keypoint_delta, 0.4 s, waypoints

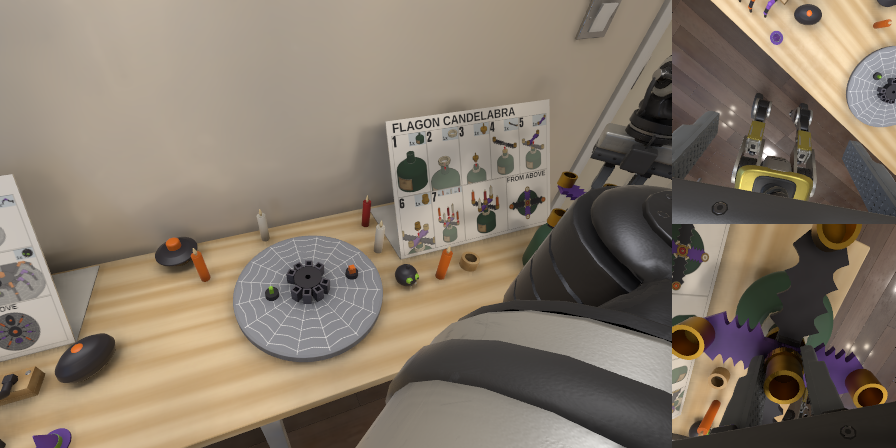R 485 342 460, 0 100 0, 80 0 -60, 30. L -310 19 109, 0 100 0, 67 0 74, 110. Base. Head -48 41. Camera 1317, 0 66 75, 100 0 0

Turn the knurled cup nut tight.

R499500501539500510462500490 L500500500 B500500500
